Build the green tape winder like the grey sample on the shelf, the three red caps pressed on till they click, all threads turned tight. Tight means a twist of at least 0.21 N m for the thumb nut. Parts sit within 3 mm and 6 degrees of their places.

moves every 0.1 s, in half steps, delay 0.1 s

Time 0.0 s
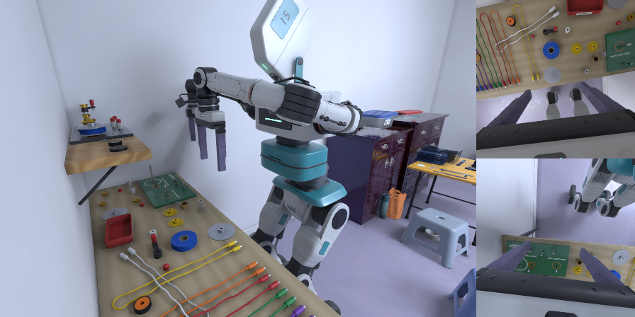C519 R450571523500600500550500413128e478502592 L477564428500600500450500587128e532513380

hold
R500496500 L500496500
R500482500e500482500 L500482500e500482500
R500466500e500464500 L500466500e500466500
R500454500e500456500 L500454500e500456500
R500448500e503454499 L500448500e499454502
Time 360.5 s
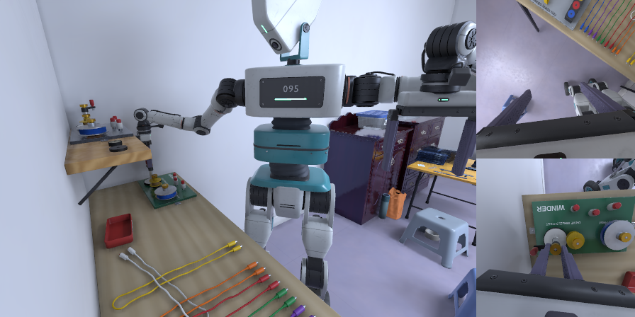C519 R382602535500600500518500402028e454553535 L602552370500600500404500529128e668505399

R498500499500604500500e500504496
R498500499500604500500e500500500
R498498499500604500500e500500500
R498498499500602500500e499502497
R498498499500602500500e500500500
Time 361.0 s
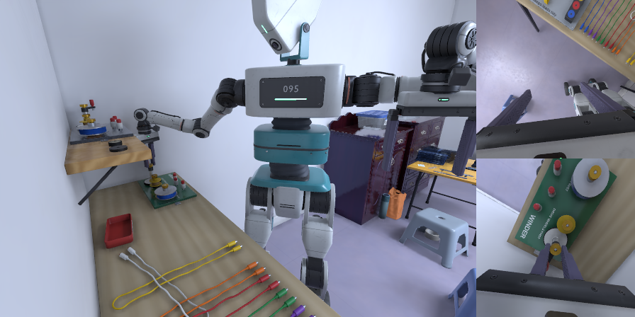C519 R382602535500600500435500424028e454554534 L602552370500600500404500529128e668505399

R498498499500604500500e499502497
R498498499500604500500e499500497
R498498499500596500500e500494504
R498498499500560500500
Re500494504
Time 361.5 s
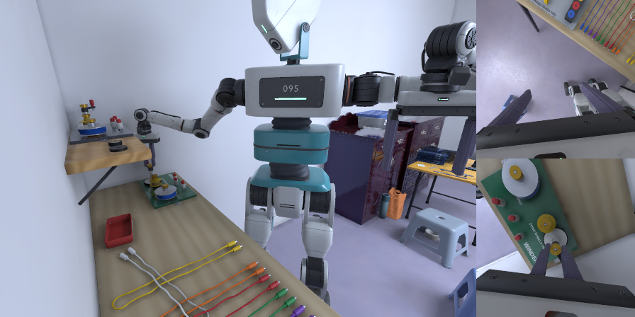C519 R382602535500600500401500515028e455554534 L602552370500600500404500529128e668505399

hold
hold
R498498499500500500510
hold
hold
hold
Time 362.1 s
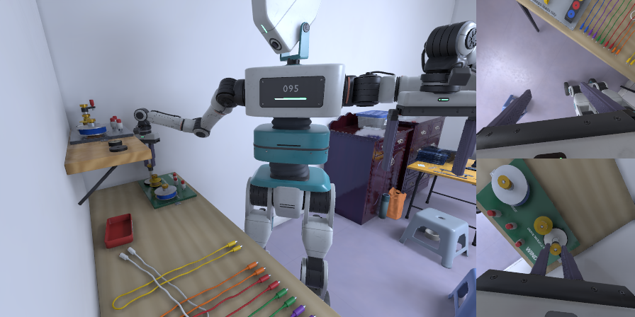C519 R382602535500600500402500519028e455553535 L602552370500600500404500529128e668505399

hold
hold
R502502501500492500500
R502502501500458500500
R500500500500420500500
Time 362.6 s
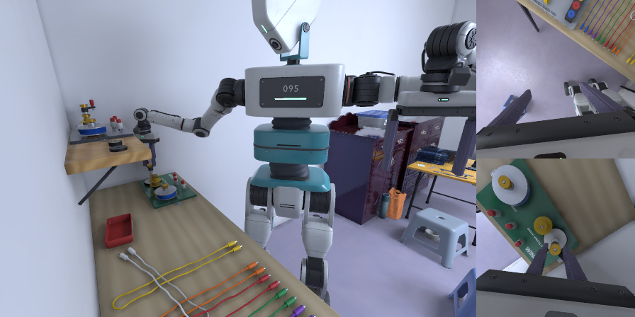C519 R382602535500600500401500512038e455553535 L602552370500600500404500529128e668505399

R500500500500402500500
R500500500500400500500
R500500500500400500500
R500500500500400500500
R500500500500402500500
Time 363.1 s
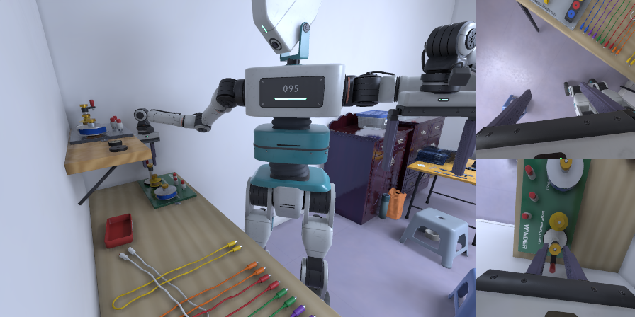C519 R381602535500600500423500436038e456547540 L602552370500600500404500529128e668505399

R500500500500402500500
R500500500500400500500e502492505
R502500501500400500500e501506498
R500500500500400500500e501504498
R500500500500400500500
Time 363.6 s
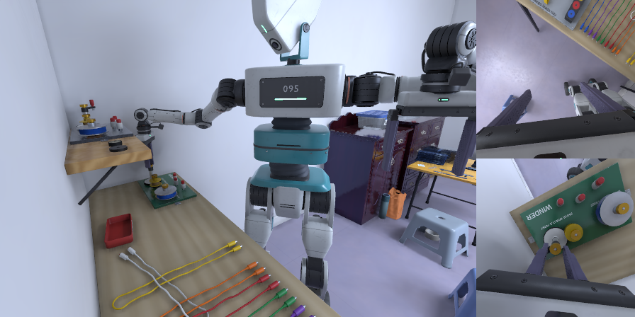C519 R382602535500600500507500400038e456544542 L602552370500600500404500529128e668505399

R500500500500400500500e500500500
R500500500500400500500e504506497
R500500500500400500500e500506496
R500500500502406501500
R500500500500432500500
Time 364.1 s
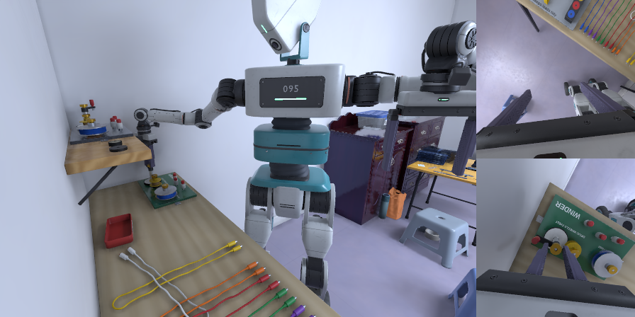C519 R382602535500600500590500456038e456544542 L602552370500600500404500529128e668505399

R502500501500458500500e500502500
R500500500500480500500
hold
hold
R500500500500502500481
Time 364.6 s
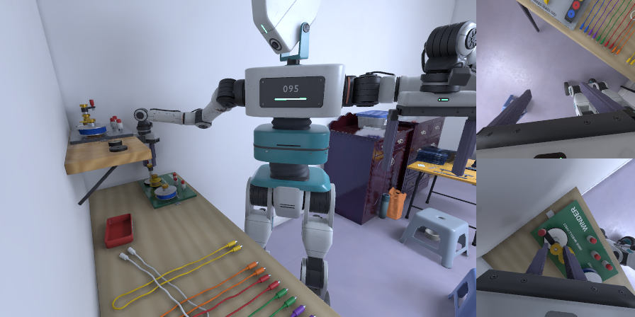C519 R382602535500600500598500482038e456544542 L602552370500600500404500529128e668505399

hold
hold
hold
hold
hold
R498500499500506500500
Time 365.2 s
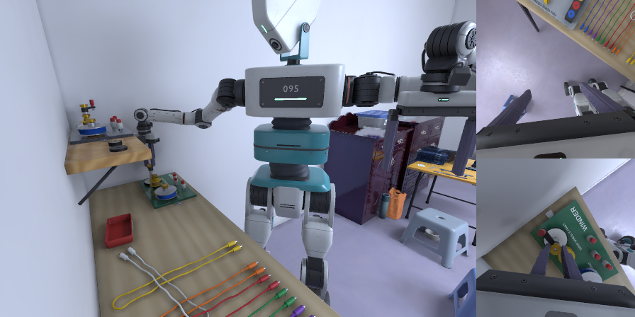C519 R382602535500600500598500482028e456544542 L602552370500600500404500529128e668505399

R498500499500544500500
R498500499499582502500
R500500500500600500500
R500500500500604500500
R500500500500604500500
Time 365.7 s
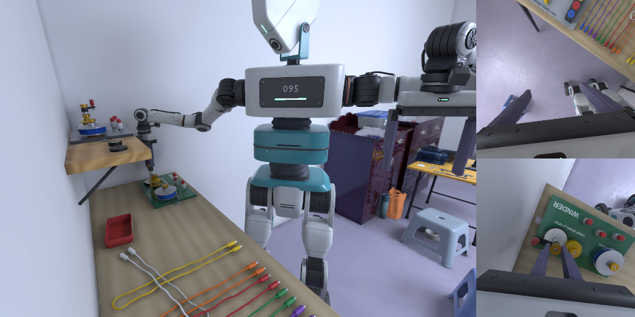C519 R382602535500600500562500422028e456549539 L602552370500600500404500529128e668505399

R500500500500604500500
R500500500500604500500
R500500500500602500500e496518482
R500500500500602500500e497508492
R500500500500604500500e498500499
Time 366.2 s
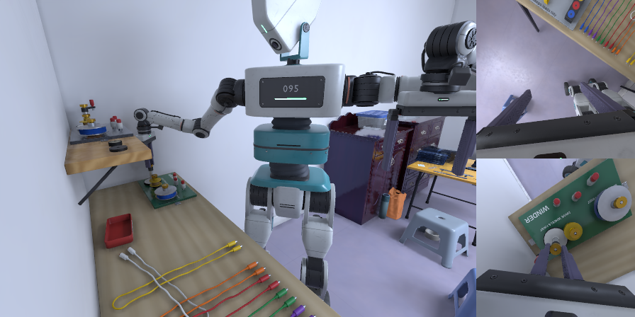C519 R382602535500600500470500405028e455554534 L602552370500600500404500529128e668505399

R498500499500604500500e499498502
R498500499500604500500e498500499
R498500499500604500500e498500499
R498500499500602500500e501496503
R498500499500602500500e498500499
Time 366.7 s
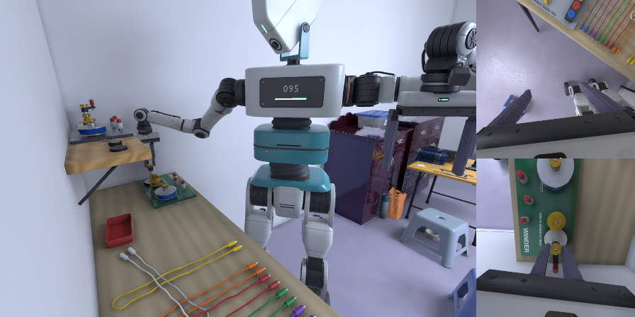C519 R382602535500600500404500472028e455554534 L602552370500600500404500529128e668505399

R498500499500596500500e499498502
R498500499500560500500
R498500499500522500500
hold
hold
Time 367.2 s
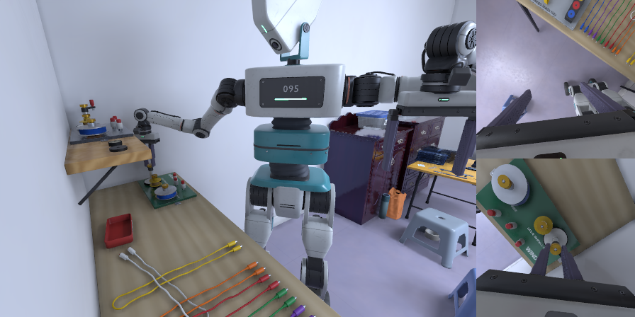C519 R382603535500600500402500519028e455554534 L602552370500600500404500529128e668505399

R498500499500498500510
hold
hold
hold
R500500500500492500500
R500500500500458500500e503484515
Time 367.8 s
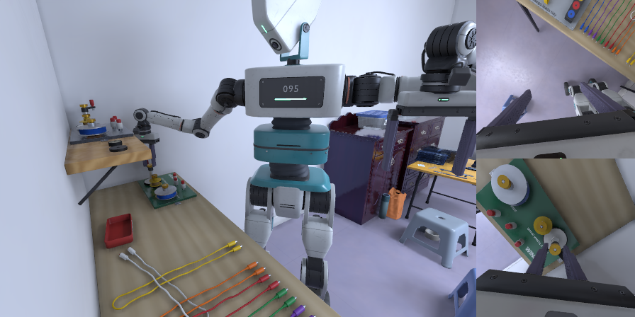C519 R381602535500600500401500516038e454554534 L602552370500600500404500529128e668505399

R500500500500420500500
R500500500500404500500
R500500500498402499500
R500500500500400500500
R500500500500400500500
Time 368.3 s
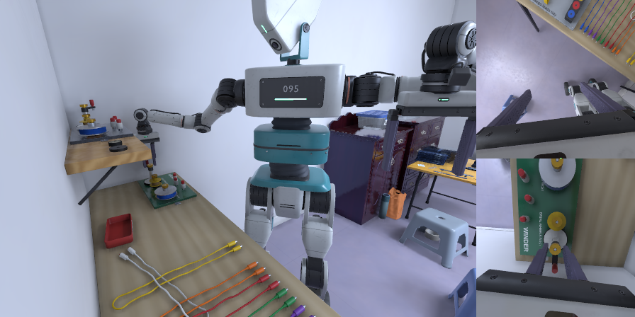C519 R381603535500600500417500444038e455549539 L602552370500600500404500529128e668505399

R503500499500400500500
R500500500500402500500
R500500500500402500500e500492504
R500500500500400500500e500498500
R500500500500400500500e501504498
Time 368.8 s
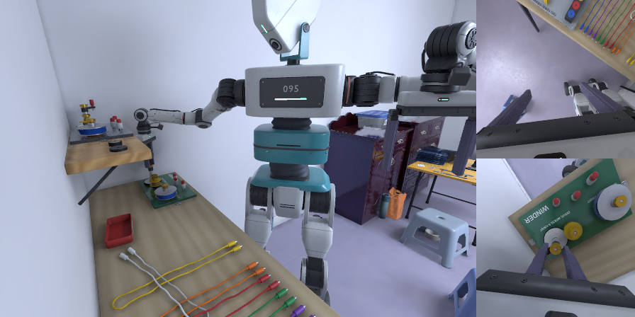C519 R381602534500600500507500400038e456543542 L602552370500600500404500529128e668505399

R502500501500402500500e500502500
R500500500500402500500e499504497
R500500500500400500500
R500500500500400500500e500500500
R500500500500406500500
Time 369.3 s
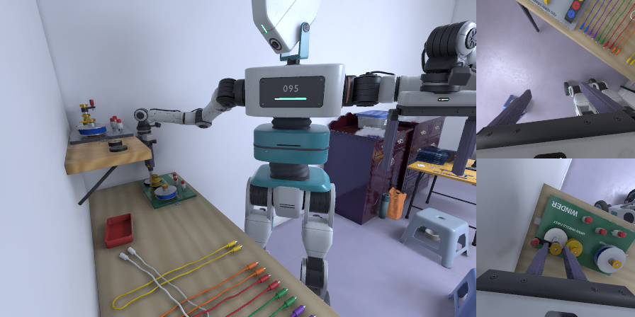C519 R382602535500600500585500447038e456544542 L602552370500600500404500529128e668505399

R500500500500430500500
R500500500500458500500
R500500500500482500500
hold
hold
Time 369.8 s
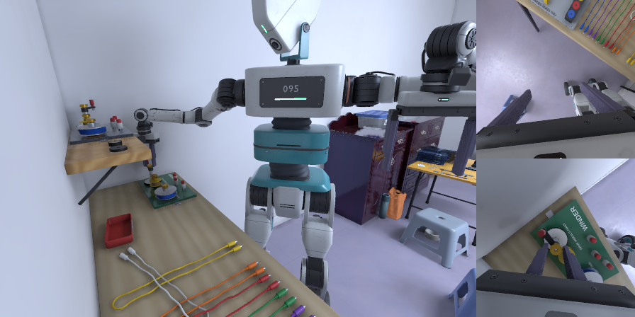C519 R382602535500600500598500481038e456542543 L602552370500600500404500529128e668505399

R500500500500500500481
hold
hold
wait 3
R498500499500508500500
R498500499500544500500
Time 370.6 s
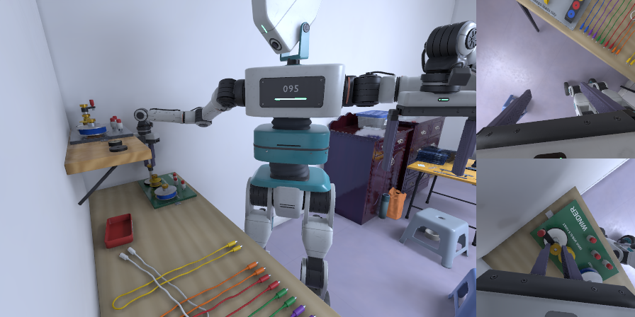C519 R382603535501600500598499481028e456542543 L602552370500600500404500529128e668505399

R498500499500582500500
R498500499500600500500e500532482
R498500499500604500500
R498500499500604500500
R498500499500604500500
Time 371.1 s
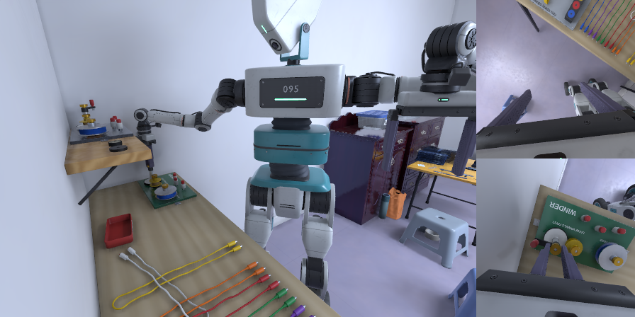C519 R382603535500600500554500416028e455549538 L602552370500600500404500529128e668505399

R498500499500604500500
R498500499500604500500
R498500499500604500500e498518483
R498500499500604500500e499506493
R498500499500604500500e500500500
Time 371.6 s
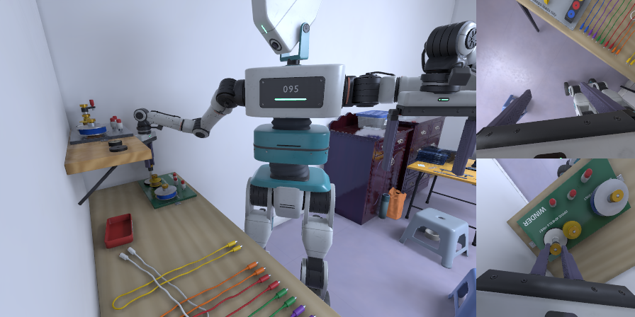C519 R382603535500600500461500408028e454554534 L602552370500600500404500529128e668505399

R498500499500604500500e502498501
R498500499500604500500e499502497
R498500499500604500500e500500500
R498500499500604500500e499502497
R498500499500596500500e498500499
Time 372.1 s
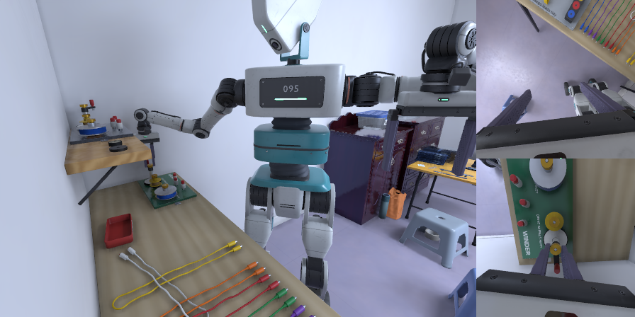C519 R382603535500600500404500473028e455554534 L602552370500600500404500529128e668505399

R498500499500560500500
hold
hold
R498500499500500500500
hold
R498500499500500500510
